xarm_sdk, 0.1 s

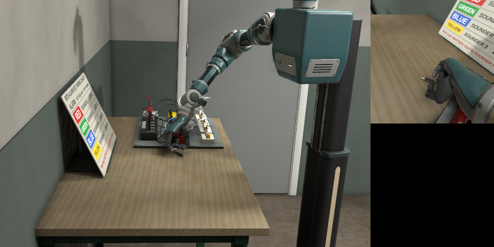R 370 -258 3, -11 36 -92, 95 32 1, 9, tips 18 29 107, 18 64 108, 7 43 74, -9 40 66, -21 39 60. Base. Camera 774 1261 591, -26 -92 -29, -97 26 3
arm.set_servo_cartesian([369.7, -257.7, 2.8, 179.5, -22.4, 108.6])
arm.set_gripper_position(82)
arm.move_thumb(17.7, 29.2, 106.6)
arm.move_index(17.6, 64.0, 107.7)
arm.move_middle(6.6, 43.0, 73.7)
arm.move_ring(-9.5, 40.1, 65.7)
arm.move_little(-21.0, 39.1, 59.8)
base.move(0.0, 0.0, 0.0)

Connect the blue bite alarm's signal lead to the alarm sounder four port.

arm.set_servo_cartesian([368.3, -254.0, -12.1, 179.5, -22.9, 108.4])
arm.set_gripper_position(85)
arm.move_index(17.5, 63.9, 107.6)
arm.move_middle(6.5, 43.7, 73.3)
arm.move_ring(-9.5, 40.2, 64.9)
arm.move_little(-21.3, 39.6, 59.3)
base.move(-0.1, 0.1, 0.0)
